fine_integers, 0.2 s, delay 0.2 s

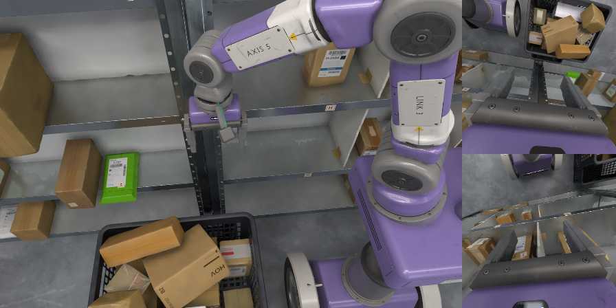R 363 2 1134, 0 0 -100, 0 100 0, 94. L 147 526 1098, 0 0 -100, 0 100 0, 94. Camera -290 530 1666, 58 -4 -81, -9 -100 -1
36342,204,113391,-1,31415,0,9400,14721,52617,109833,-2,-31416,1,9400

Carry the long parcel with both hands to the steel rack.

35636,2263,112495,269,31472,424,9400,14370,54201,108628,-699,-31439,-678,9100
